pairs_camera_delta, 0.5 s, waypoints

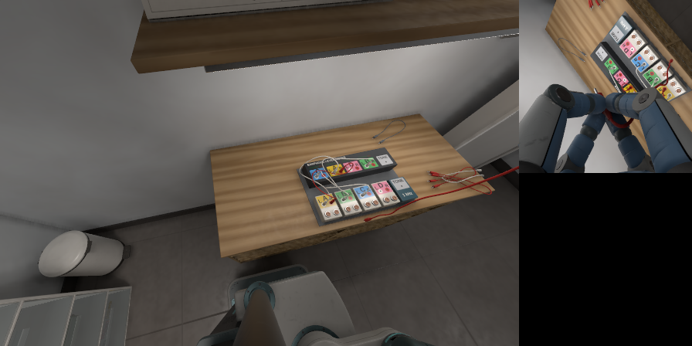R 404 -45 241, 31 4 95, -91 29 29, 5, tips 0 -12 155, 12 0 158, 0 12 157, -11 0 158. Base. Head 78 60. Camera 695, 0 -50 -87

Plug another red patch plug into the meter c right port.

position x=+2 y=+0 z=+1 rotation rx=+0.0 ry=-0.1 rz=+0.1 grip=-5 thumb thumb_x=+0 thumb_y=+18 thumb_z=-11 index index_x=-34 index_y=+0 index_z=-25 middle middle_x=+0 middle_y=-31 middle_z=-23 ring ring_x=+34 ring_y=+0 ring_z=-25
